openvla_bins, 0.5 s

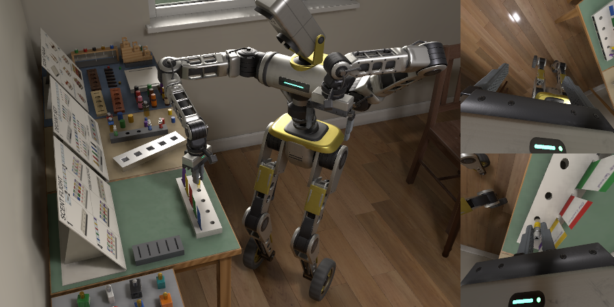R -114 89 1780, 0 80 60, -56 49 -67, 15. L 290 -70 1477, 0 80 60, -85 -32 42, 110. Base. Camera 2015, 0 -80 -60

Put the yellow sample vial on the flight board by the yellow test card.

128 136 136 128 128 128 0 128 128 128 128 128 128 255 128 128 128
